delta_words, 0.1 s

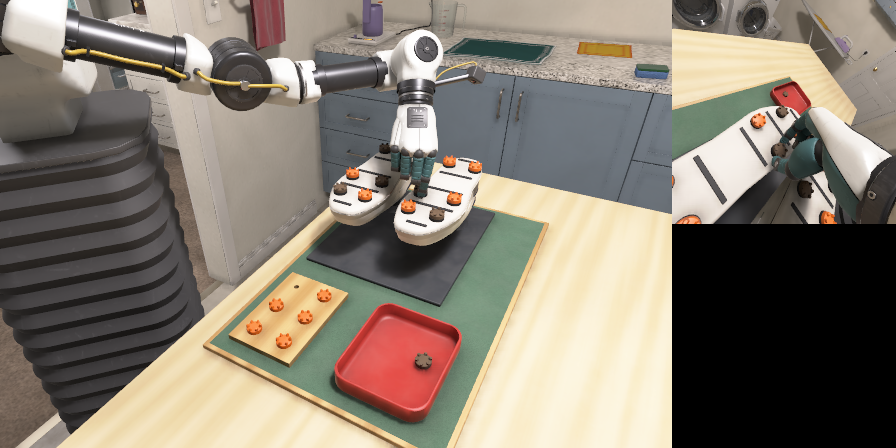R 135 430 752, 0 100 0, -10 0 -99, 11, tips 15 29 125, 15 65 126, 6 44 74, -10 40 66, -21 39 60. Base. Camera 1445, -2 56 83, 100 4 0

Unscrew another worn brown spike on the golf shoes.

R right 1 ccw 9 close 11t500507498i502491497m500500499r500500498l500500498 B500500500
